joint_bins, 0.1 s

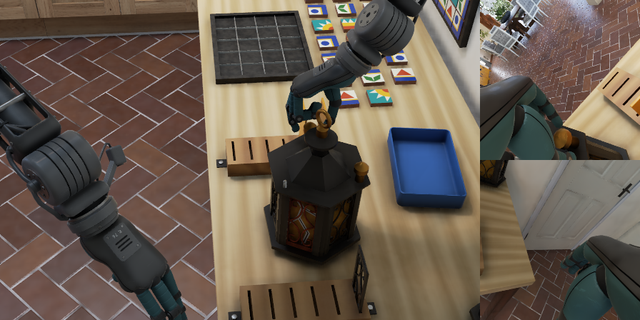R joints -45 15 0 119 13 -35 -4, 265 -260 1005, 1 0 -100, 98 17 1, 96, tips 15 -12 123, 21 106 124, 4 106 125, -13 107 122. L joints 37 62 -107 115 80 -31 -99, 148 177 996, 15 -14 -98, 70 71 0, 22, tips 15 -21 124, 15 -73 125, 6 -43 74, -10 -40 66. Torso joints 701. Base. Camera 733 -499 1752, -55 47 -69, 65 76 0

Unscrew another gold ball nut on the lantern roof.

128 128 128 128 128 128 128 255 128 128 128 128 128 128 128 128 128 128 128 128 124 131 128 128 136 138 111 59 128 128 128 128 128 128 128 128 128 128 128 128 128 128 128 128
